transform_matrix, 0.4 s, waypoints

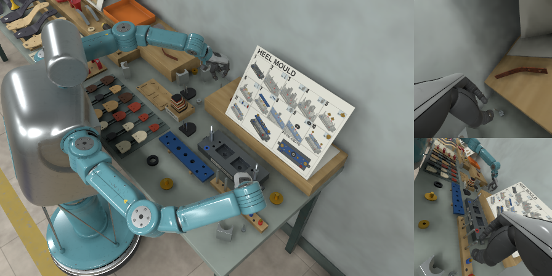R 485 -537 172, 1 4 -100, 51 86 4, 13, tips 16 27 124, 16 66 124, 6 43 73. L 742 56 90, 2 0 -100, -100 2 -2, 9, tips 16 -29 123, 16 -61 124, 6 -44 73. Base. Camera 137 -1010 1176, 28 56 -78, 89 -46 -1
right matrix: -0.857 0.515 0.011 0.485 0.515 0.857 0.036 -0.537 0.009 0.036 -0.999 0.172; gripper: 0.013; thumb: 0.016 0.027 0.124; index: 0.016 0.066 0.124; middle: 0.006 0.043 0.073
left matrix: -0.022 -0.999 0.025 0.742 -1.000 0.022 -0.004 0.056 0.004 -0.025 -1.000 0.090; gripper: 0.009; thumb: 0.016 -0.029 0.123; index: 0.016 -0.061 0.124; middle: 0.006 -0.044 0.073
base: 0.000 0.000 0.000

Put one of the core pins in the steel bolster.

right matrix: -0.857 0.514 0.018 0.492 0.515 0.857 0.031 -0.574 0.000 0.036 -0.999 0.074; thumb: 0.016 0.025 0.125; index: 0.015 0.068 0.125; middle: 0.006 0.043 0.075
left matrix: -0.022 -0.999 0.036 0.750 -1.000 0.022 -0.006 0.056 0.006 -0.036 -0.999 0.075; gripper: 0.015; thumb: 0.015 -0.026 0.124; index: 0.015 -0.068 0.125
